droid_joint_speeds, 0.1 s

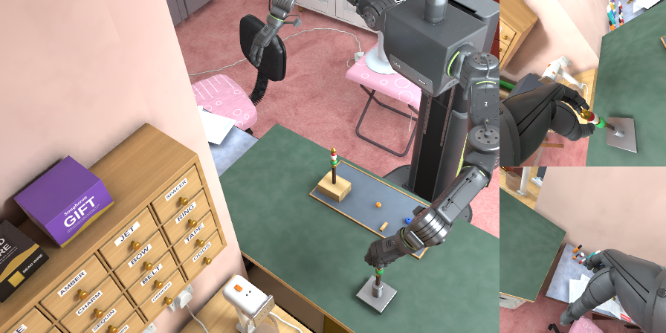R joints 0 107 13 121 89 -61 39, 456 -350 316, 0 0 -100, 100 0 0, 81, tips 13 -10 103, 18 89 104, 3 90 105, -11 90 102, -24 88 86. L joints 93 49 -94 37 121 -67 -54, 644 445 212, 0 0 -100, -81 59 0, 23, tips 13 -22 104, 20 -57 105, 5 -57 105, -9 -34 56, -18 -33 50. Torso joints 770. Base. Camera 1162 920 1433, -26 -60 -76, -83 53 -14

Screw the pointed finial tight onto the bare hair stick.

[0.01, 0.00, 0.00, 0.00, 0.01, -0.01, -0.01, 0.00, 0.000, 0.000, 0.000, 0.000, 0.000, 0.000, 0.000, 0.000, 0.000, 0.000, 0.000, 0.000, 0.000, 0.000, 0.000, 0.71, 0.34, -1.16, 1.28, -1.03, 1.08, 2.93, 0.76, -0.004, 0.062, 0.010, 0.000, -0.020, 0.010, 0.000, -0.020, 0.010, 0.010, 0.000, 0.010, 0.000, 0.000, 0.000, -0.003, 0.000, 0.000, 0.00]
